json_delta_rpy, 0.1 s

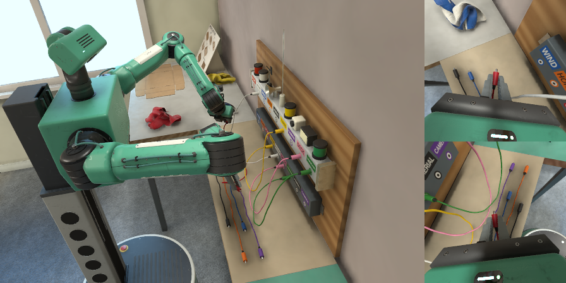R 514 -138 103, 28 -51 -81, -87 -49 0, 12. L 566 295 126, 34 47 -82, 82 -58 0, 12. Base. Camera 375 -1021 913, 7 83 -56, 98 -15 -10

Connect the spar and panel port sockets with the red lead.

{"right": {"position": {"x": 6.9, "y": 21.1, "z": 3.7}, "rotation": {"roll": -0.1, "pitch": 0.1, "yaw": 3.9}, "grip": 0.00}, "left": {"position": {"x": 5.5, "y": 2.6, "z": 10.3}, "rotation": {"roll": -0.1, "pitch": 0.0, "yaw": -3.5}, "grip": 0.00}}
